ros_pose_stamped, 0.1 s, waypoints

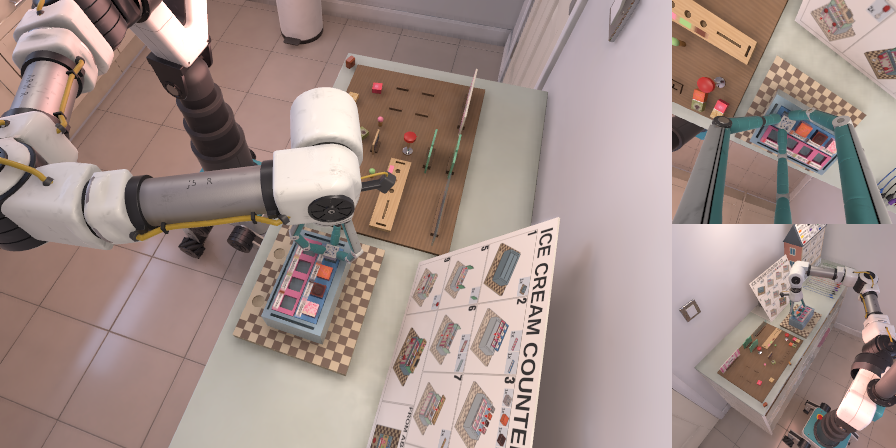R 546 -347 963, -1 -2 -100, 9 -100 2, 17, tips 0 -12 197, 15 6 199, -16 6 199. Base. Camera 695 -618 1615, -22 43 -88, 92 39 -4
pose: {position: {x: 0.5461, y: -0.3467, z: 0.9632}, orientation: {x: 0.999, y: 0.046, z: -0.006, w: 0.011}}
gripper: {position: 0.0172}
thumb: {thumb_x: 0.0000, thumb_y: -0.0121, thumb_z: 0.1973}
index: {index_x: 0.0151, index_y: 0.0057, index_z: 0.1991}
middle: {middle_x: -0.0156, middle_y: 0.0059, middle_z: 0.1988}
base: {forward: 0.0000, left: 0.0000, turn_left: 0.000}

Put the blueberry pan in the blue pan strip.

pose: {position: {x: 0.5463, y: -0.3471, z: 0.9612}, orientation: {x: 0.999, y: 0.033, z: -0.005, w: 0.020}}
gripper: {position: 0.0024}
thumb: {thumb_x: 0.0000, thumb_y: -0.0116, thumb_z: 0.1971}
index: {index_x: 0.0072, index_y: 0.0042, index_z: 0.1966}
middle: {middle_x: -0.0074, middle_y: 0.0041, middle_z: 0.1966}
base: {forward: 0.0000, left: -0.0001, turn_left: 0.000}
